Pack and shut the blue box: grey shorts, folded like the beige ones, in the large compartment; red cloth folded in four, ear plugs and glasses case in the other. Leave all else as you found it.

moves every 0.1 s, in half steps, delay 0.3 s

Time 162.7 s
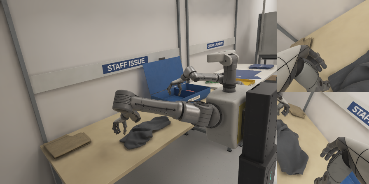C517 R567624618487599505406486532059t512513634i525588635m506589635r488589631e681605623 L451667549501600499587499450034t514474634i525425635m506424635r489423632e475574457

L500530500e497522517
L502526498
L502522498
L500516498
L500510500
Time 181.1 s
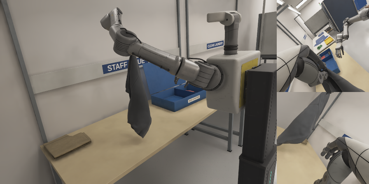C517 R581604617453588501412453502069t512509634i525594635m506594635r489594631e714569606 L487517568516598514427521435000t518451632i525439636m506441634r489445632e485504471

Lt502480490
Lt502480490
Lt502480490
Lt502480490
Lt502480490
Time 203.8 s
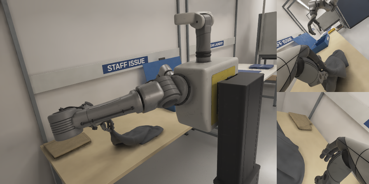C517 R514612579493600503406493534049t513518634i525584635m506584635r489585631e628578587 L441637505523593529442538427000t518451632i525439636m506441635r489445632e428567394

L516498509t502480490 B501508501
L514496508t502480490 B501507500
L513498504t502480490 B500506500
L511496504t502480490 B500505500
L509496505t502480490 B500504500
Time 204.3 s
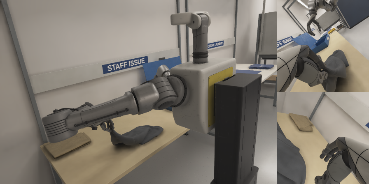C517 R510612576493600503406493534049t513518634i525584635m506584635r489585631e624578584 L441637505523593530442538427000t518451632i525439636m506441635r489445632e424568393

L509498503t502480490 B501504500
Lt502480490
L502498500t502480490
Lt502480490
Lt502480490
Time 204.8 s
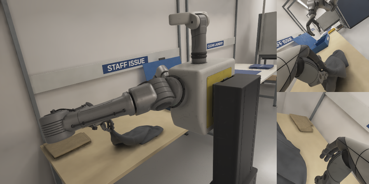C517 R508612575493600503406493534049t513518634i525584635m506584635r489585631e622578582 L441637504523593530442538427000t518451632i525439636m506441635r489445632e421568393

L504496499t502480490
Lt502480490
Lt502480490
Lt502480490
Lt502480490
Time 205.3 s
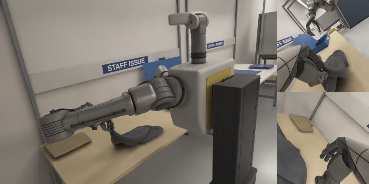C517 R508612575493600503406493534049t513518634i525584635m506584635r489585631e621578582 L441637505523593530442538427000t518451632i525439636m506441635r489445632e421568393

Lt502480490
Lt502480490
Lt502480490
Rr500499500 Lt502480490
R491504497 L502498498500498500500t502480490
R479512496500502500500t500501500i500499500m500499500 L500498498498494500500t502480490
R462524494t500503500i500498500r500499500 L498500498498488502500t502480490
R448532495500504498500t500501500i500499500 L496502499498484502500t502480490
R442536494500504498500t500502500i500498500m500499500r500498500 L495502497498484502500t502480490
R444538491500504498500r500499500 L495504497496484503500t502480490
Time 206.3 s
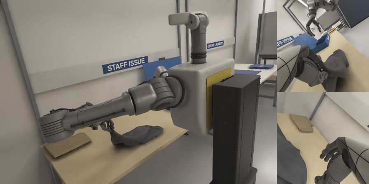C517 R506613574493600503406493534050t513518634i525584635m506584635r489584631e619580582 L441637505523593530443537427000t518451632i525439636m506441635r489445632e421567392

R446540491500504500500t500503500i500498500r500498500 L495504497496484503500t502480490
R446540493500504500500t500501500m500499500 L495502497498484502500t502480490
R448540493500504500500 L495504497498482502500t502480490
R448540491500504500500r500499500 L491506497496482503500t502480490
R450544490500504500500m500499500 L485508496496482503500t502480490e496472513
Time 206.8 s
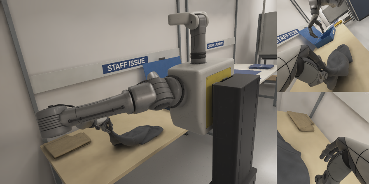C517 R491623573495600502408495538044t514521634i525581635m506582635r489582631e603589581 L439639504517594530455534418000t518451632i525439636m506441635r489445632e421562391

R450546492500504500500t500501500i500499500e470518489 L489506498496482503500t502480490e499490504
R452544492502504500500t500502500r500498500e448522481 L500504498496482501500t502480490e506540479
R454544492502504498500t500507499i500496500m500498500 L504504497496480501500t502480490
R454548490t500501500i500499500 L495510495496474503500t502480490
R454548492500502500500t500504500i500497500r500498500 L489510496496472503500t502480490
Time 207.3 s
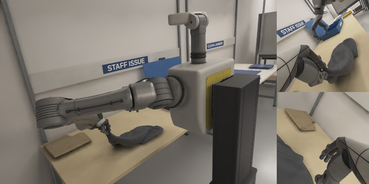C517 R476635571497600501409497541043t514521634i525580635m506581635r489581631e589596577 L435641504510595529468530410000t518451632i525439636m506441635r489445632e420555392

R456550493500502500500t500498500i500501500m500498500r500499500 L487510498496472503500t502480490
R458552493500502500500t500499500i500499500m500499500 L488512500494472501500t502480490
R460554493500502500500t500499500m500498500r500499500 L487514498494472501500t502480490
R460552493500502500500m500499500 L485512496494472503500t502480490
R466544492500502500500t500502500i500498500 L489510496496476503500t502480490
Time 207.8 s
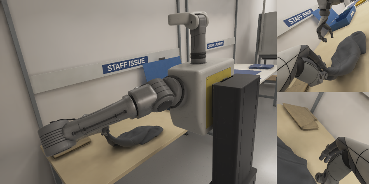C517 R463648569499600501410499543036t514526634i525577635m506579635r489578631e575602570 L433643503504597525488526404000t518451632i525439636m506441635r489445632e425575382

R477532494500502500500t500506499i500496499m500499500 L491506497496482503500t502480490
R489518498t500500501i501500500 L496502499498490502500t502480490
Rt500499500i500501500 Lt502480490
Lt502480490
Rt500499500 Lt502480490
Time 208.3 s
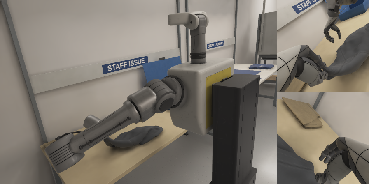C517 R453661567501600500411501545033t515527634i525575635m506577635r489577631e565607562 L429647502498598521509521403000t518451632i525439636m506441635r489445632e430588380

Lt502480490
Lt502480490
Lt502480490
Lt502480490
R500504498500498500500 L504498499t502480490
R491516495500494498500 Lt502480490
R480530491498490498500 Lt502480490
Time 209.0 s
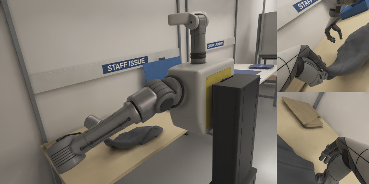C517 R453662567500600500411500545034t514525634i525576635m506576635r489577631e565607561 L429647502498598521511521403000t518451632i525439636m506441635r489445632e430588380

R471542487497484496500 Lt502480490
R469550487497478494500e452488478 Lt502480490
R474546488499476494500e450484478 Lt502480490
R483540493499480496500 Lt502480490
R493530497500488498500 Lt502480490
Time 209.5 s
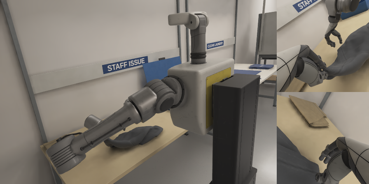C517 R449668565503600499408503538034t514525634i525576635m506576635r489577631e560607558 L429647502497598521511521403000t518451632i525439636m506441635r489445632e430589380

R500526498498494500500 Lt502480490
R502524500 Lt502480490
R504522499 Lt502480490
R504518499 Lt502480490
R504514499 Lt502480490
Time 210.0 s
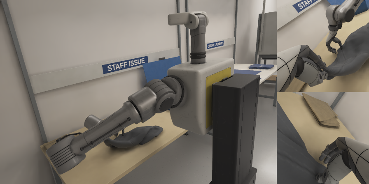C517 R444680564507600498403507524034t514525634i525576635m506576635r489577631e552606554 L429647502497598521511521403000t518451632i525439636m506441635r489445632e430589380

Lt502480490
R504504499 Lt502480490
Ri500501500 Lt502480490
Lt502480490
Lt502480490
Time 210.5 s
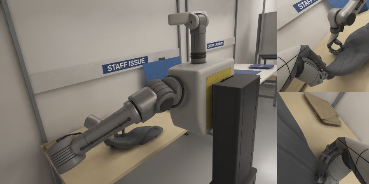C517 R444683563507600498403507524035t514525634i525576635m506576635r489577631e551607552 L429647502497598521511521403000t518451632i525439636m506441635r489445632e430589380

Lt502480490
Rt500502500i500499500m500498500r500498500 Lt502480490
Rt500505499m500499500r500494500 Lt502480490
R506504499t501513497i500495499m500497499 Lt502480490
Rt502520495i499490498m500496499 Lt502480490
Rt501516496m500496499 Lt502480490
Rt501519493i499488497m500493498r500498500 Lt502480490
R506500497t500511496i499493498m500495499r500497500 Lt502480490
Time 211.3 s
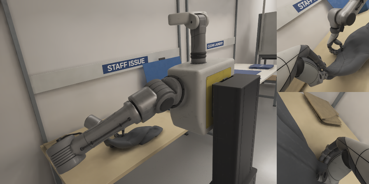C517 R444684564507600498403507524025t516532633i525573634m506574635r489572631e551607552 L429647502498598521511521403000t518451632i525439636m506441635r489445632e430589380

Rt499508498i500495499m500496500r500496500 Lt502480490
R506498499t499503500i500497500r500496500 Lt502480490
Rt499502500m500498500r500496500 Lt502480490
R506498499t499500501i500497500r499496500 Lt502480490
Rt499501501 Lt502480490
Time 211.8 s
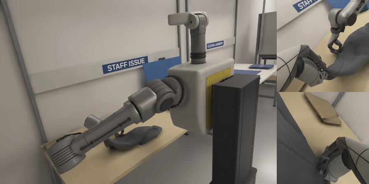C517 R445684563507600498403507524001t519548629i524564633m506566633r489568631e551608552 L429647502498598521511521403000t518451632i525439636m506441635r489445632e430589380

R506500499t499504499i500495499m500498500r500497500 Lt502480490
R506500499t499506498m500497500 Lt502480490
R506500499t500511495i499491497m500495499r500498500 Lt502480490
R506500499t500510496m500496499r500498500 Lt502480490
R506500499t500511495i498491497m500496499 Lt502480490
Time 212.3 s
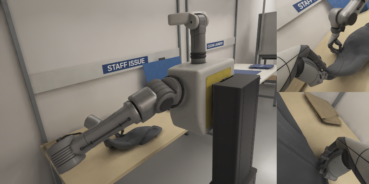C517 R445684563506600498403507524000t518547630i525563634m506564633r489563632e552608552 L429647502498598521511521403000t518451632i525439636m506441635r489445632e430589380

Rt501515494i498489496m500495499 Lt502480490
R506500499t501515493i498488496r500499500 Lt502480490
Rt501516493m500495498r500498500 Lt502480490
R506500499t501516493i499487496 Lt502480490
Rt501517493m500495498 Lt502480490
R508500499t501517492i498487495m500494498r500498500 Lt502480490
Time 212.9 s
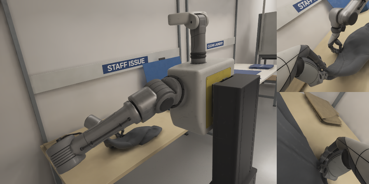C517 R445684563506600498403507524000t518548630i524562634m506562634r489561632e552608552 L429647502498598521511521403000t518451632i525439636m506441635r489445632e430589380

R508502499t501517492i498487495 Lt502480490
Rt501518492i498486495 Lt502480490
Rt501518492 Lt502480490
Rt501518492m499494498r500499499 Lt502480490
Rt501518491i497486494m499493497r500498499 Lt502480490
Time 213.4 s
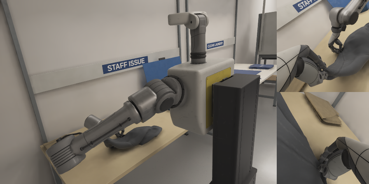C517 R446684563506600498403507524000t518548631i525562635m507561634r489559632e553608553 L429647502498598521511521403000t518451632i525439636m506441635r489445632e430589380

R504500499t501519491 Lt502480490
R506492499500502500500t501519491i497485494r500499500 L502496502500498500500t502480490
R510480500502504502500t501519491 L501494504500494500500t502480490
R512468500503506504500t501519491 L501490504500492500500t502480490
R514460502501506506500t501519491 L503486504500490500500t502480490
R514456502501506506500t501519491 L503484504500490500500t502480490
R514456502501506506500t501519491 L501484506500490500500t502480490
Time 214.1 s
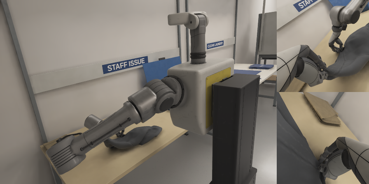C517 R447682563506600499403506525000t518548631i525561635m506560634r489557631e555609554 L429647503497598521512521403000t518451632i525439636m506441635r489445632e431589381

R514456502501506506500t501519491e519492519 L499482508500490502500t502480490
R517454505503508506500t501519491e522490521 L499482508500490502500t502480490
R519452505503508506500t501519491 L499480508498490500500t502480490
R521452504501506504500t501519491 L501478508500490500500t502480490
R521450504501506504500t501519491 L502476510500492502500t502480490
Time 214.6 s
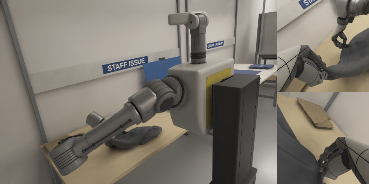C517 R450671564500600500405500531000t518548631i525561635m506560634r489557631e562608559 L428643504496598521521521405000t518451632i525439636m506441635r489445632e431592382

R521446506503508506500t501519491 L502474510502492502500t502480490
R524446508503510506500t501519491 L500472512502492502500t502480490
R528446509503510506500t501519491 L502468514502492502500t502480490
R530444511503510506500t501519491 L503464518502492502500t502480490
R532442511503510506500t501519491 L505462519502492502500t502480490
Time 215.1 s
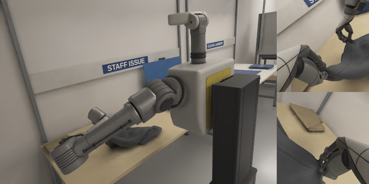C517 R454658565495600503407495537000t518548631i525561635m506560634r489557631e569607564 L427638507494598521529521407000t518451632i525439636m506441635r489445632e431593384

R535440512503510506500t501519491e524480522 L506460521502490502500t502480490
R535440514503510504500t501519491 L506458521502490502500t502480490e489494532
R535438516503510504500t501519491 L506456521502492502500t502480490
R537436514503510506500t501519491 L506454523503492504500t502480490
R537436514503508506500t501519491 L506452523502492502500t502480490
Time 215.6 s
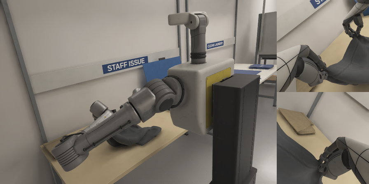C517 R460645568490599506411489545000t518548631i525561635m506560634r489557631e577605569 L427630511492597522535524409000t518451632i525439636m506441635r489445632e429593390

R535436514503508506500t501519491 L508452523502492502500t502480490
R535436514503510506500t501519491 L508450521502492502500t502480490
R533436515503510504500t501519491 L508448521502492502500t502480490
R531434515503510504500t501519491 L508448521502492502500t502480490
R528434511503510506500t501519491e511472516 L509448519502492502500t502480490
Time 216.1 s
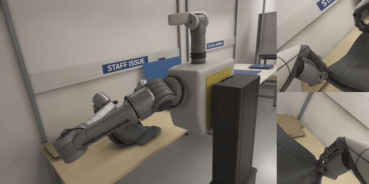C517 R470627573485598510417482553000t518548631i525561635m506560634r489557631e584600573 L428618518488597523542526413000t518451632i525439636m506441635r489445632e427591398

R526434510505510505500t501519491 L509448517502492502500t502480490
R524434508505510505500t501519491 L509448517503492504500t502480490
R522434508505508503500t501519491 L509448515503492504500t502480490
R522436508505506503500t501519491 L508448513505494503500t502480490
R520436509505506503500t501519491 L508446513505496503500t502480490e493474532
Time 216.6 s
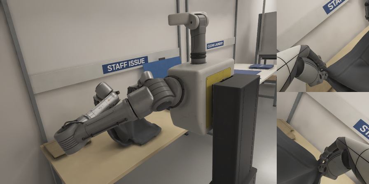C517 R477610577481597514423477560000t518548631i525561635m506560634r489557631e589594577 L430605524486596525548528417000t518451632i525439636m506441635r489445632e424588408

R519434507503506504500t501519491 L510444512503494504500t502480490
R519434505503504504500t501519491 L510442512502494502500t502480490
R519432507505504503500t501519491e500464514 L510442512504494501500t502480490
R517432507505506505500t501519491e498462513 L508440513505494503500t502480490
R517432505505506505500t501519491 L510438512505494503500t502480490
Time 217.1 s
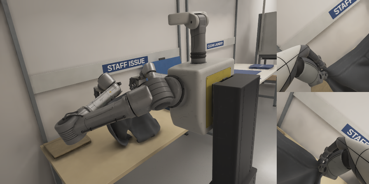C517 R482594579479596519428472563000t518548631i525561635m506560634r489557631e590587580 L431591528481595527552533421000t518451632i525439636m506441635r489445632e423582416

R517432505505506503500t501519491 L510436512503496504500t502480490
R515432506505506503500t501519491 L510436510503496504500t502480490
R515432504505506503500t501519491 L510434510503494504500t502480490
R515430504505506505500t501519491 L510434510505494503500t502480490
R515430504505506505500t501519491 L510432510505494503500t502480490e500460535
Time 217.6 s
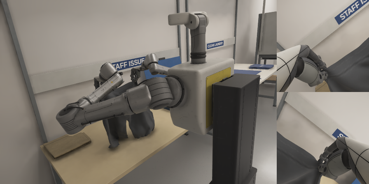C517 R486576582476594524432466565000t518548631i525561635m506560634r489557631e589578583 L433575532478593529555536425000t518451632i525439636m506441635r489445632e421575426

R513430504505506503500t501519491 L512432508505494503500t502480490e499456531
R511430502505506503500t501519491e489454506 L511430506505494503500t502480490
R511436502505504503500t501519491 L511436506t502480490
R508446501503504504500t501519491 L509446505502496502500t502480490
R506464499t501519491 L507464503t502480490
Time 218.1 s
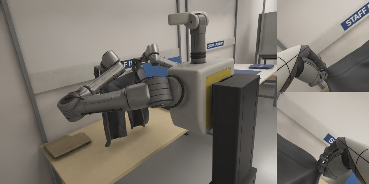C517 R489558584474592529437461567000t518548631i525561635m506560634r489557631e587568585 L435558535474592531558540429000t518451632i525439636m506441635r489445632e421565435

R502482498502502502500t501519491 L504482501t502480490
R502494498t501519491 Lt502480490
Rt501519491 Lt502480490
Rt501519491 Lt502480490
Rt501519491 Lt502480490
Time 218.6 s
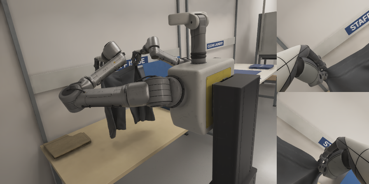C517 R491547585472591532440458568000t518548631i525561635m506560634r489557631e586561586 L436547537472591531560542431000t518451632i525439636m506441635r489445632e422558441

Rt501519491 Lt502480490
Rt501519491 L503498495t502480490
R503496495t501519491 Lt502480490
Rt501519491 Lt502480490
Rt501519491 L501496496t502480490
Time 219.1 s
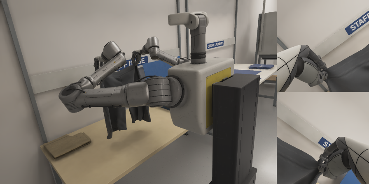C517 R491547584472591532441458568000t518548631i525561635m506560634r489557631e586561586 L436547537472591532559542431000t518451632i525439636m506441635r489445632e422558441

Rt501519491 Lt502480490
Rt501519491 Lt502480490
Rt501519491 Lt502480490
Rt501519491 Lt502480490
Rt501519491 Lt502480490
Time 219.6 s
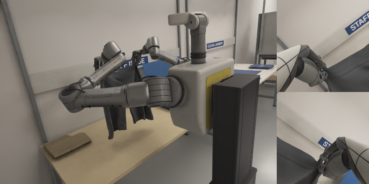C517 R491547584472591532441458568000t518548631i525561635m506560634r489557631e586561586 L436547536472591532560542431000t518451632i525439636m506441635r489445632e422558440

Rt501519491 Lt502480490
Rt501519491 Lt502480490
Rt501519491 Lt502480490
Rt501519491 Lt502480490
Rt501519491 Lt502480490
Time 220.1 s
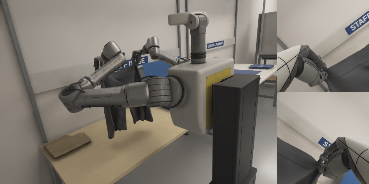C517 R491547584472591532441458568000t518548631i525561635m506560634r489557631e586561586 L436547536472591531560542431000t518451632i525439636m506441635r489445632e422558440

Rt501519491 Lt502480490
Rt501519491 Lt502480490
Rt501519491 Lt502480490
Rt501519491 Lt502480490
Rt501519491 Lt502480490
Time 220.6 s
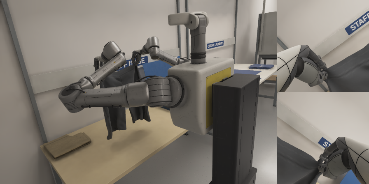C517 R491547584472591532441458568000t518548631i525561635m506560634r489557631e586561586 L436547536472591532559542431000t518451632i525439636m506441635r489445632e422558440

Rt501519491 Lt502480490
Rt501519491 Lt502480490
Rt501519491 Lt502480490
Rt501519491 Lt502480490
Rt501519491 Lt502480490
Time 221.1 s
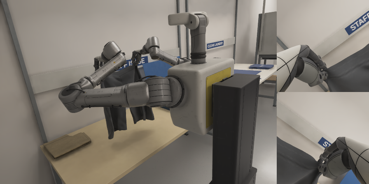C517 R491547584472591532441458568000t518548631i525561635m506560634r489557631e586561586 L436547536472591532559542431000t518451632i525439636m506441635r489445632e422558440

Rt501519491 Lt502480490
Rt501519491 Lt502480490
Rt501519491 Lt502480490
Rt501519491 Lt502480490
Rt501519491 Lt502480490
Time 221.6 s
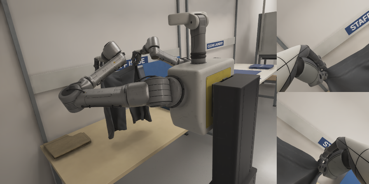C517 R491547584472591532441458568000t518548631i525561635m506560634r489557631e586561586 L436547536472591532559542431000t518451632i525439636m506441635r489445632e422558440

Rt501519491 Lt502480490
Rt501519491 Lt502480490
Rt501519491 Lt502480490
Rt501519491 Lt502480490
Rt501519491 Lt502480490
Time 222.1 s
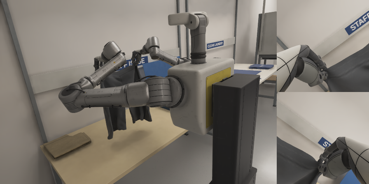C517 R491547584472591532441458568000t518548631i525561635m506560634r489557631e586561586 L436547536472591532559542431000t518451632i525439636m506441635r489445632e422558440

Rt501519491 Lt502480490
Rt501519491 Lt502480490
Rt501519491 Lt502480490
Rt501519491 Lt502480490
Rt501519491 Lt502480490
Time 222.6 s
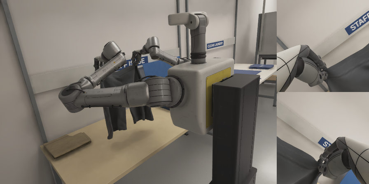C517 R491547584472591532441458568000t518548631i525561635m506560634r489557631e586561586 L436547536472591532559542431000t518451632i525439636m506441635r489445632e422558440

Rt501519491 Lt502480490
Rt501519491 Lt502480490
Rt501519491 Lt502480490
Rt501519491 Lt502480490
Rt501519491 Lt502480490
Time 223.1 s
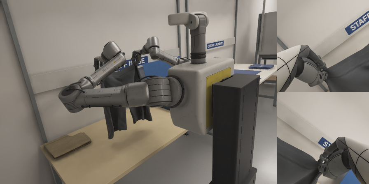C517 R491547584472591532441458568000t518548631i525561635m506560634r489557631e586561586 L436547536472591532559542431000t518451632i525439636m506441635r489445632e422558440

Rt501519491 Lt502480490
Rt501519491 Lt502480490
Rt501519491 Lt502480490
Rt501519491 Lt502480490
Rt501519491 Lt502480490
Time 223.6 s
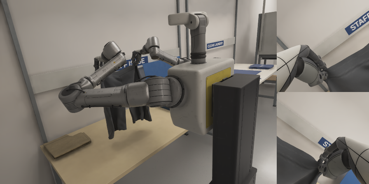C517 R491547584472591532441458568000t518548631i525561635m506560634r489557631e586561586 L436547536472591532559542431000t518451632i525439636m506441635r489445632e422558440

Rt501519491 Lt502480490
Rt501519491 Lt502480490
Rt501519491 Lt502480490
Rt501519491 Lt502480490 B497499500
Rt501519491 Lt502480490 B489496500
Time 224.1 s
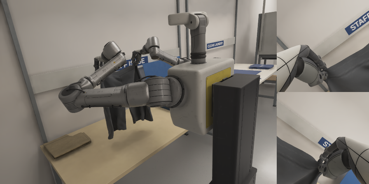C517 R491547584472591532441458568000t518548631i525561635m506560634r489557631e586561586 L436547536472591532559542431000t518451632i525439636m506441635r489445632e422558440

Rt501519491 Lt502480490 B479492500
Rt501519491 Lt502480490 B469489500
Rt501519491 Lt502480490 B460486500
Rt501519491 Lt502480490 B452483500
Rt501519491 Lt502480490 B445481500
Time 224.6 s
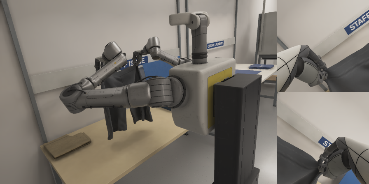C517 R492548583473591532440458568000t518548631i525561635m506560634r489557631e590561584 L437548536473591531560542431000t518451632i525439636m506441635r489445632e426558438

Rt501519491 Lt502480490 B441479500
Rt501519491 Lt502480490 B437478500
R502498500t501519491 Lt502480490 B435477500
Rt501519491 Lt502480490 B435477500
Rt501519491 Lt502480490 B436477500
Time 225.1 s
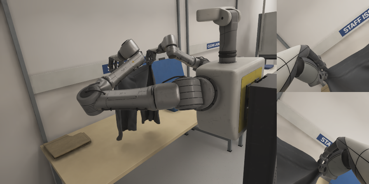C517 R519547568472591532441458568000t518548631i525561635m506560634r489557631e614560570 L464547521472591532559542431000t518451632i525439636m506441635r489445632e450558425

Rt501519491 Lt502480490 B439478500
Rt501519491 Lt502480490 B444480500
Rt501519491 Lt502480490 B450483500
Rt501519491 Lt502480490 B457485500
Rt501519491 Lt502480490 B466488500
